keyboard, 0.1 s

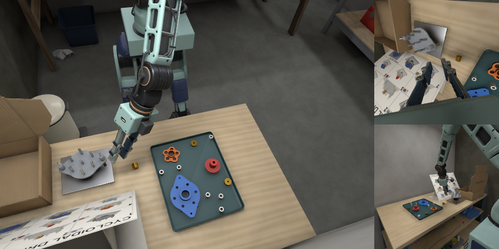R -153 685 335, -39 86 -33, 60 51 62, 30. Base. Camera 806, 6 83 55, 100 -8 0

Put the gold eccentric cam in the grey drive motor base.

> d2 f4 w3 k3 e1 l3
